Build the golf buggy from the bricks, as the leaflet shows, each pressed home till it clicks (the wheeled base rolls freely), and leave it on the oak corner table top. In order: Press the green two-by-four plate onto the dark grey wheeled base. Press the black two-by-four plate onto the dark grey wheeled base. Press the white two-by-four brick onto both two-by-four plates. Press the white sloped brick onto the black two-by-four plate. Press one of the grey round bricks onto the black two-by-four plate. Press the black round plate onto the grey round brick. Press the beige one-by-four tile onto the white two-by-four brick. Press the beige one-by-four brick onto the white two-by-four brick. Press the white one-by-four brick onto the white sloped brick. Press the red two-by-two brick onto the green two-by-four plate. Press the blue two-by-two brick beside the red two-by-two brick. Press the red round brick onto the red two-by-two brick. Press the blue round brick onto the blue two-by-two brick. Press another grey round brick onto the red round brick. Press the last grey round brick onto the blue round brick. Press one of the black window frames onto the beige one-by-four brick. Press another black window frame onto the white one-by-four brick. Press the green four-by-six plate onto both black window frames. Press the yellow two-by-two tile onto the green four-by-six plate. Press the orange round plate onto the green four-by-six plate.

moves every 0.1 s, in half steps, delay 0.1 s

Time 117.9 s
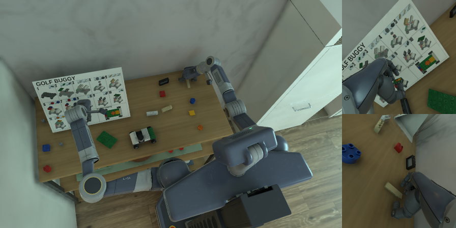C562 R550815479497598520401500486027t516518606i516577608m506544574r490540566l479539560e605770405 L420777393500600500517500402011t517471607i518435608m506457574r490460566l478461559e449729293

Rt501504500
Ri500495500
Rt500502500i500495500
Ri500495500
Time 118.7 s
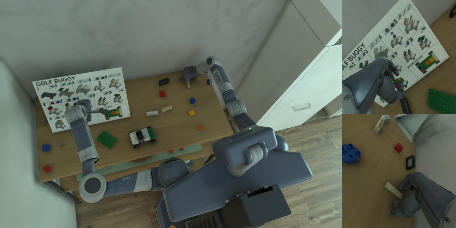C562 R550815479497598521401500486020t516519606i518565608m506543574r490540566l479539560e605770405 L420777393500600500517500402011t517471607i518435608m506457574r490460566l478461559e449729293

Ri500495500
Ri500495500
Ri500495500
Ri500495500
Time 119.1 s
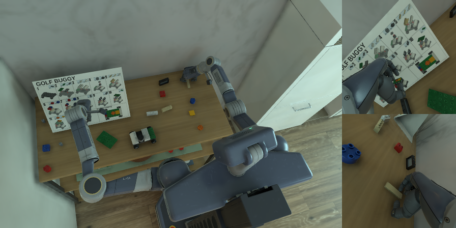C562 R550815479497598521401500486017t516519606i518559608m506543574r490540566l479539560e605770405 L420777393500600500517500402011t517471607i518435608m506457574r490460566l478461559e449729293

Ri501495500
Ri501495500
Rt500501500i500499499
Rt501507499i501495497m500500499r500501498l500501499
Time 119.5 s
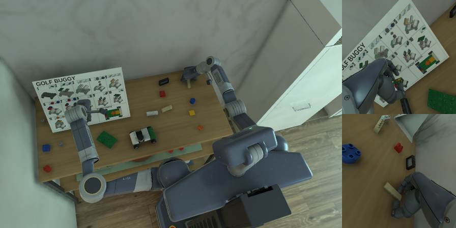C562 R550815479497598521401500486015t516519606i519554608m506543574r490540566l479539560e605770405 L420777393500600500517500402011t517471607i518435608m506457574r490460566l478461559e449729293

Rt501505500i500497500m500500501r500501500l500501500
Rt501505500m500500501
Ri499501501r500500501
Rt500506498i501496497m500500499r500500499l501500499
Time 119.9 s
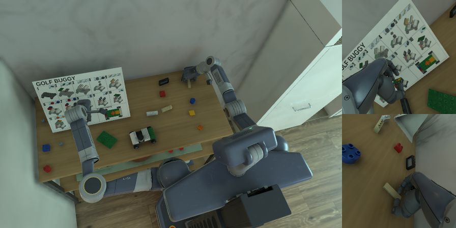C562 R550815479497598521401500486008t517524607i519551608m506543574r490541566l478540560e605770405 L420777393500600500517500402011t517471607i518435608m506457574r490460566l478461559e449729293

Rt501510496i502491493m500500497r500500497l500500497
Rt501513495i503487491l501500497
Ri503486490m500500497r500500497
Rm500500497r500500497l501501498
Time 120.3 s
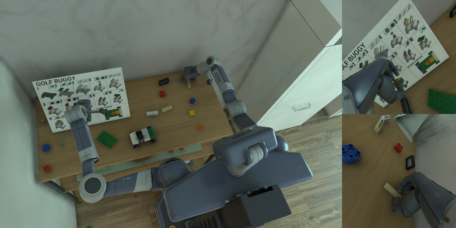C562 R550814479497598521401500486005t517529608i519554609m506543572r490541563l479540557e605770405 L420777393500600500517500401011t517471607i518435608m506457574r490460566l478461559e449729293

Rt501509492m500500497l500500498
Rm500500497r500500497l500500498
Rm500500497r500500497l500500498
R501504497500502500500t500508495i502488493r500500498
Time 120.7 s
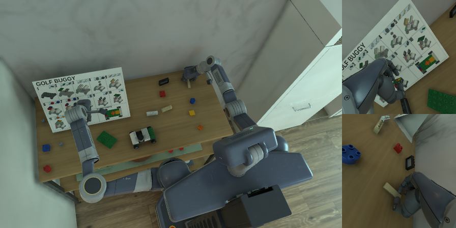C562 R550814479497598521401500486005t517529609i519554609m506543568r490541560l479540555e605770405 L420777393500600500517500401011t517471607i518435608m506457574r490460566l478461559e449729294

Rt500503499i501496498m500500501r500500501l500500501
Rt500499500i500501500
Rt500496500i499502499
Rt500495500i499503499
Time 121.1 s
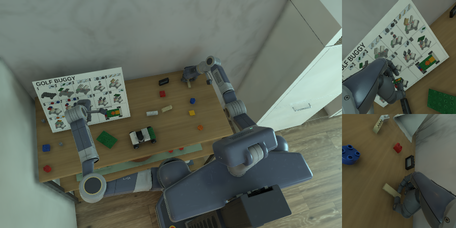C562 R550814479498598521401500487005t517529609i519555609m506543568r491540560l479540555e605771405 L420777393500600500517500402011t517471607i518435608m506457574r490460566l478461559e449729293

Rt500494502i499505500
Rt500497499i499509500m500500503r500500502l500500502
Rt500499497i499508499m500500502r500500503
R504500499t500501496i499505499m500500504r500500504
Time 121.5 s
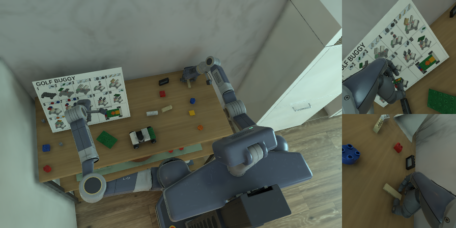C562 R550815479497598521401500486014t517524609i518562609m506543570r491540562l478540556e605771405 L420777393500600500517500402011t517471607i518435608m506457574r490460566l478461559e449729293

Rt500504498m500500503r500500502l500500502
Rt500504500m500500503r500500502
Rt500504500
R503500497t500502500l500500501
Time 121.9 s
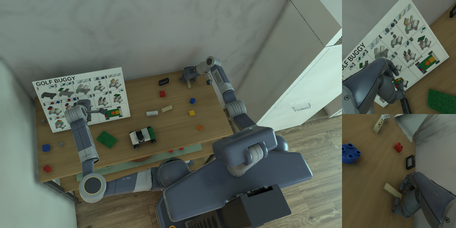C562 R550815479497598521401500486013t517527606i517565608m506543573r491540565l478540558e605771405 L420777393500600500517500402011t517471607i518435608m506457574r490460566l478461559e449729293

Rl501499501
hold
hold
Rt500504500i500495500
hold
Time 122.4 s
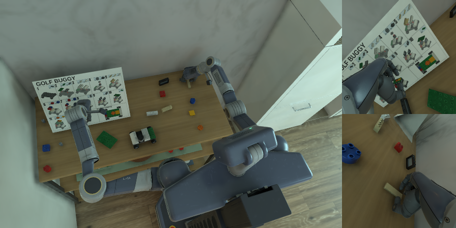C562 R550815479497598521401500486010t517529606i517565608m506543574r491540566l479539559e606771405 L420777393500600500517500402011t517471607i518435608m506457574r490460566l478461559e449729293

Rt500504500i500495500
Ri500495500
Rt500502500i501495500
Rt500499499i500498499
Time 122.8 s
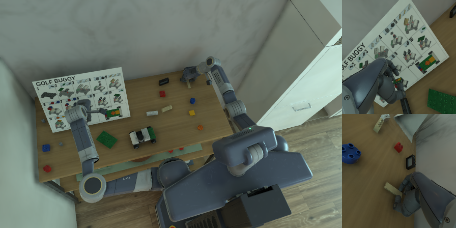C562 R550815479497598521401500486004t517533607i518560608m506543574r491540566l479539559e606771405 L420777393500600500517500402011t517471607i518435608m506457574r490460566l478461559e449729293

Rt501504497i501494496m500500498r499500498l500500499
Rt501509495i502491494m500500497r499500497l500500497
Rt501511495i502490494m500500497
Rt501512494i502488493m500500497r500500497l501500497
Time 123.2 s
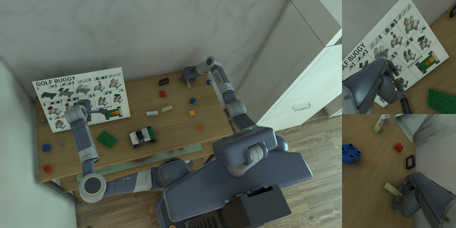C562 R550815479497598521401500486004t518533606i518559608m506543572r490540564l479539558e606771405 L420777393500600500517500402011t517471607i518435608m506457574r490460566l478461559e449729293

Rt501512494i502487493m500500497r500500497
Rm500500497l501501498
Rm500500497r500501497l500501498
R501496497
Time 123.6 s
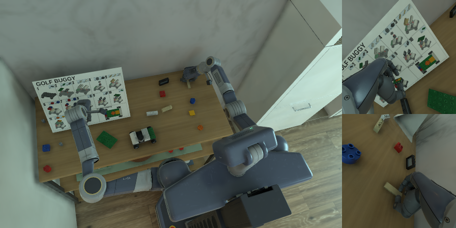C562 R550815479497598521401500486003t517533606i518559608m507543568r490540560l479540555e606771405 L420777393500600500517500402011t517471607i518435608m506457574r490460566l478461559e449729293

R501488497m500500497r500501497l500500498
R497476493
R491462482500498500500m500501497r500501498l500501498
R478458459500496500500
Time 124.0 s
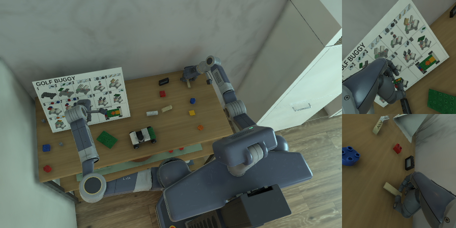C562 R550812478497598521401500486003t518533607i518559608m507543565r490541558l479540553e606771405 L420777393500600500517500402011t517471607i518435608m506457574r490460566l478461559e449729293

R459458434500494500500
R447466414500494500500t501513493m500501499r500501499l500501499
R440472403500494500500
R437478400498494501500
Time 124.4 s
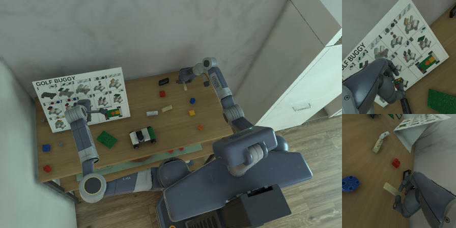C562 R539803462497598521402501482004t518533607i518559608m507545563r490542556l478542551e603782398 L420777393500600500517500402011t517471607i518435608m506457574r490460566l478461559e449729293

R437482400498494501500e482528475
R437486400498492501500
R436488398498492501500
R436490398500494500500
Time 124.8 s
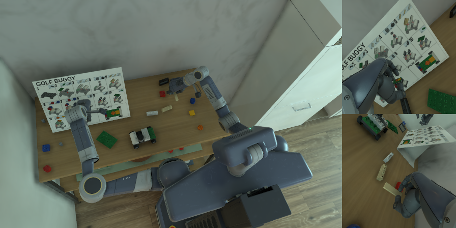C562 R526800443496598521403500478004t518533607i518559608m507545562r490542556l478542551e600787394 L420777393500600500517500402011t517471607i518435608m506457574r490460566l478461559e449729293

R437492400500494500500
R437494400500492500500
R434496399500492500500
R434498399498494501500
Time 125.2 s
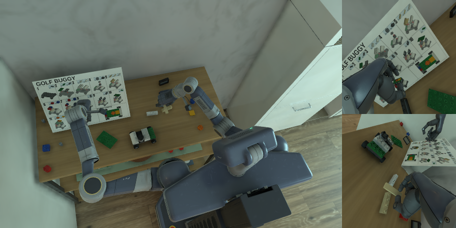C562 R512798420495598521404501473004t518533607i518559608m507545562r490542556l478542551e593790388 L420777393500600500517500402011t517471607i518435608m506457574r490460566l478461559e449729293

R436498398498494501500
R440500401499492503500
R443502409501492502500
R452506422
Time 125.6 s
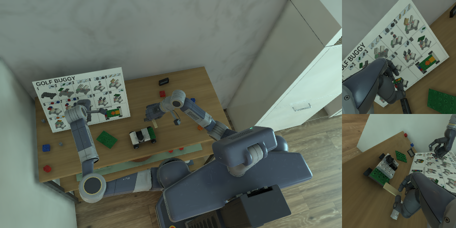C562 R495798395493598520406500467004t518533607i518559608m507545562r490542556l478542551e583790380 L420777393500600500517500402011t517471607i518435608m506457574r490460566l478461559e449729294

R465508443500496500500
R480506467
hold
R501498497
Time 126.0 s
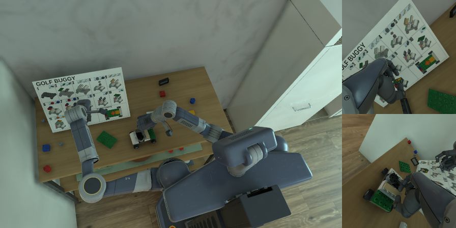C562 R488800385493598520407501465004t518533607i518559608m507545562r490542556l478542551e579789377 L420777393500600500517500402011t517471607i518435608m506457574r490460566l478461559e449729294

hold
hold
hold
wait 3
R494500500497506497500
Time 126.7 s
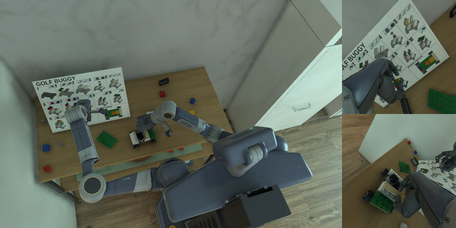C562 R488800385493598519407500464004t518533607i518559608m507545562r490542556l478542551e579789377 L420777393500600500517500402011t517471607i518435608m506457574r490460566l478461559e449729294

R487500501493510492500
R491500499493508494500
R497502499
R501502497
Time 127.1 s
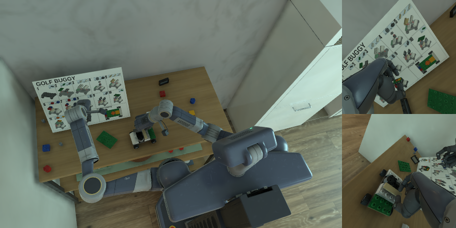C562 R486801385498599516405503469004t518533607i518559608m507545562r490542556l478542551e577787377 L420777393500600500517500402011t517471607i518435608m506457574r490460566l478461559e449729294

R501502497
R502504499
R502504499
hold
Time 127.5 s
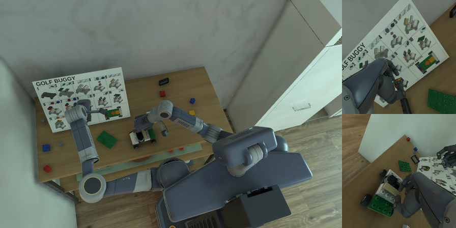C562 R486801385497599516405502469004t518533607i518559608m507545562r490542556l478542551e577787377 L420777393500600500517500402011t517471607i518435608m506457574r490460566l478461559e449729294

hold
R504498499
R503494501
R501492504503500501500
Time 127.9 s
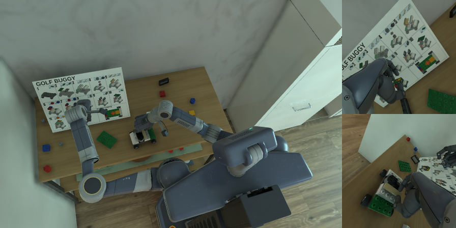C562 R486801385498599516405503469004t518533607i518559608m507545562r490542556l478542551e577787377 L420777393500600500517500402011t517471607i518435608m506457574r490460566l478461559e449729294

R503494507505502502500
R502496510506502504500
R501496508506502504500
R501498504
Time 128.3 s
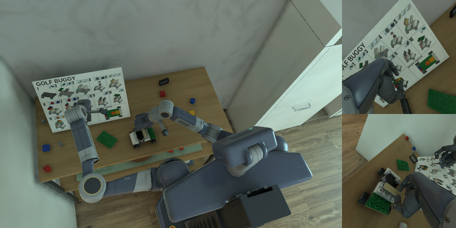C562 R485800387496598520404502471004t518533607i518559608m507545562r490542556l478542551e577787378 L420777393500600500517500402011t517471607i518435608m506457574r490460566l478461559e449729294

R500502500
hold
R501502497
R501504497
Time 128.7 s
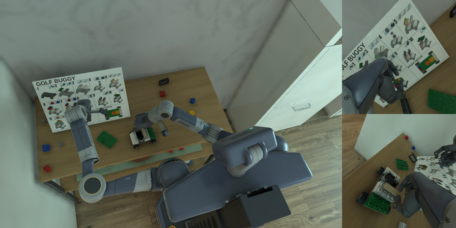C562 R485801387496598520404502471004t518533607i518559608m507545562r490542556l478542551e577788378 L420777393500600500517500402011t517471607i518435608m506457574r490460566l478461559e449729294

R502504499
R502502499
hold
hold
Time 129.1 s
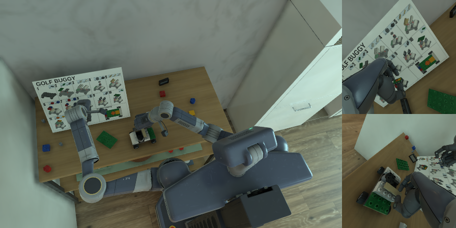C562 R485801387496598520404502471004t518533607i518559608m507545562r490542556l478542551e577788377 L420777393500600500517500402011t517471607i518435608m506457574r490460566l478461559e449729294

R504498499
R503494497
R505494490500496500500
R509494484498494501500
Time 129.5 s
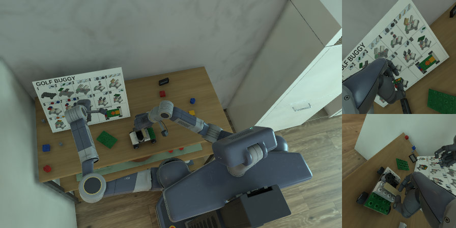C562 R485801387496598520405502470004t518533607i518559608m507545562r490542556l478542551e577788377 L420777393500600500517500402011t517471607i518435608m506457574r490460566l478461559e449729294

R506498487498496501500
hold
R501502497
R501502497
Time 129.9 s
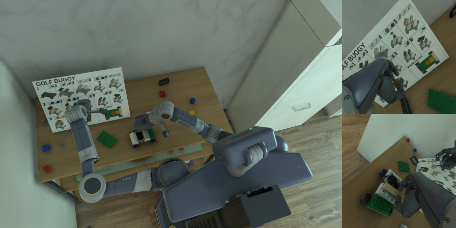C562 R486801385495598519405501468004t518533607i518559608m507545562r490542556l478542551e578788377 L420777393500600500517500402011t517471607i518435608m506457574r490460566l478461559e449729294

R502504499
R502506499
hold
hold
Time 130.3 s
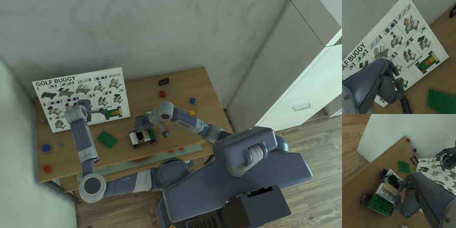C562 R485801385495598519405501468004t518533607i518559608m507545562r490542556l478542551e578788377 L420777393500600500517500402011t517471607i518435608m506457574r490460566l478461559e449729294

hold
R502498499
R504494499
R505494496
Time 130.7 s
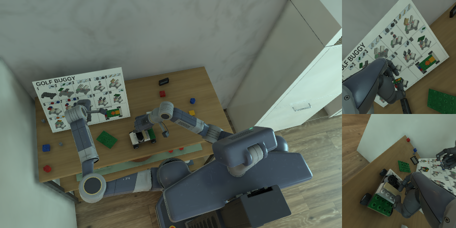C562 R485801385495598519405502468004t518533607i518559608m507545562r490542556l478542551e578788377 L420777393500600500517500402011t517471607i518435608m506457574r490460566l478461559e449729294

R505496496501502502500
R503500497
R503502497
R501504497
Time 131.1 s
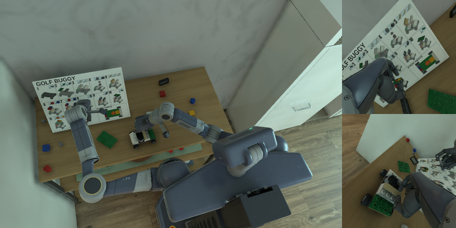C562 R486801384495598519405501469004t518533607i518559608m507545562r490542556l478542551e578789377 L420777393500600500517500402011t517471607i518435608m506457574r490460566l478461559e449729294

R502504499
hold
hold
hold
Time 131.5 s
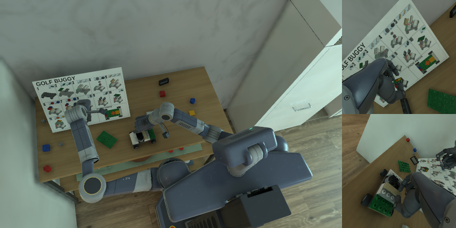C562 R486801384495598519405501469004t518533607i518559608m507545562r490542556l478542551e578789377 L420777393500600500517500402011t517471607i518435608m506457574r490460566l478461559e449729294

R502498499
R502494499
R501492504
R499494509502500499500
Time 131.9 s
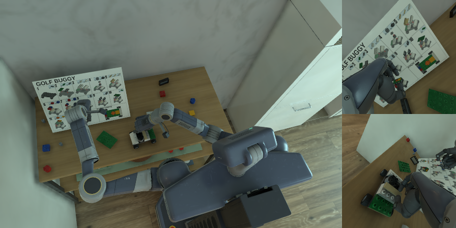C562 R486801385495598519405501469004t518533607i518559608m507545562r490542556l478542551e578789377 L420777393500600500517500402011t517471607i518435608m506457574r490460566l478461559e449729294

R500496511
R499498509502500499500
hold
R500500500
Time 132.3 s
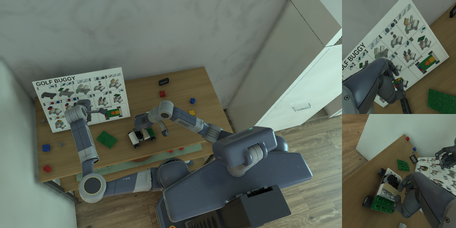C562 R485801387496598520405502469004t518533607i518559608m507545562r490542556l478542551e577787377 L420777393500600500517500402011t517471607i518435608m506457574r490460566l478461559e449729294

R499502498
hold
R502504499
R502506499
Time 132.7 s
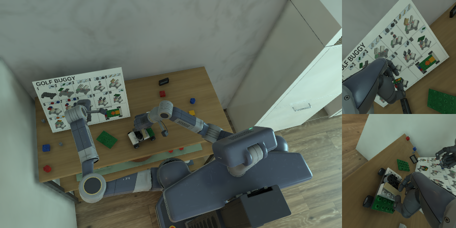C562 R485801387495598520405502469004t518533607i518559608m507545562r490542556l478542551e577787377 L420777393500600500517500402011t517471607i518435608m506457574r490460566l478461559e449729294

hold
hold
R504500499
R502496499500498500500
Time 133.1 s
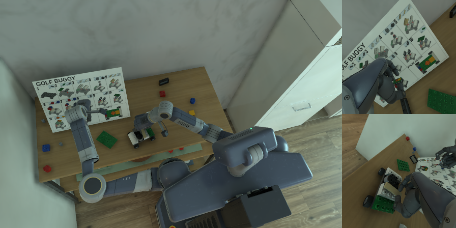C562 R485801387495598520405502469004t518533607i518559608m507545562r490542556l478542551e577787377 L420777393500600500517500402011t517471607i518435608m506457574r490460566l478461559e449729294

R499494503498490501500
R496494506497482503500
R492496507497480503500
R492498507497480503500
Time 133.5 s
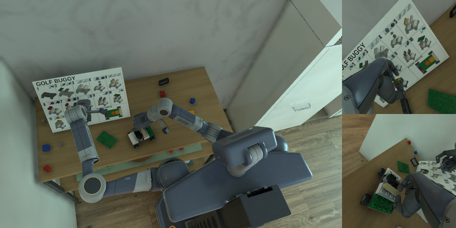C562 R484800388493598518408500460004t518533607i518559608m507545562r490542556l478542551e577786378 L420777393500600500517500402011t517471607i518435608m506457574r490460566l478461559e449729294

R494498502
R499500498500496500500
R501502497
R501504497
